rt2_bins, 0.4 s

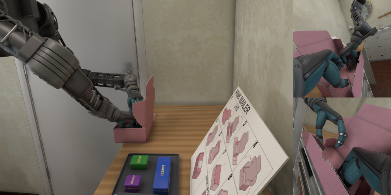R 460 2 834, 20 18 -96, 89 38 25, 0, tips 21 44 80, 17 47 124, 6 44 75, -10 40 66. L 453 92 882, -8 -49 -87, -37 82 -43, 43, tips 16 -18 124, 21 -76 125, 4 -76 125, -13 -77 122. Base. Camera 535 -976 1283, -1 96 -28, 100 -1 -7

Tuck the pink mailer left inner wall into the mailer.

0 128 128 128 128 128 128 255 128 128 128 128 129 129 128 128 128 128 128 128 139 156 132 122 87 167 144 127 128 128 128 129 128 128 129 128 128 128 128 128 128 128
